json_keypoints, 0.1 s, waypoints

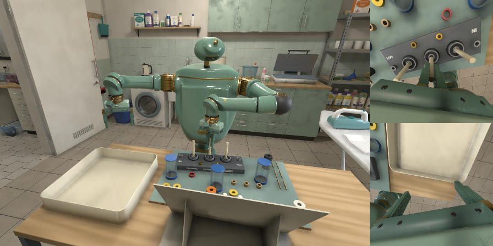R 424 -385 1092, 1 0 -100, 41 -91 1, 110. L 351 64 997, 1 0 -100, -42 -91 -1, 11. Base. Camera 1211 115 1479, -90 -19 -40, -21 98 0
{"right": {"points": [423.0, -384.6, 1212.0, 397.5, -325.9, 1091.4, 451.1, -444.4, 1092.6]}, "left": {"points": [350.1, 64.1, 1117.5, 344.6, 50.2, 997.4, 357.6, 78.5, 997.6]}, "base": [0.0, 0.0, 0.000]}

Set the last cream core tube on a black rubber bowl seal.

{"right": {"points": [423.1, -385.0, 1212.3, 397.7, -326.3, 1091.8, 451.3, -444.7, 1092.9]}, "left": {"points": [351.0, 63.8, 1112.1, 345.9, 51.9, 992.0, 357.2, 76.5, 992.2]}, "base": [0.3, 0.1, -0.001]}
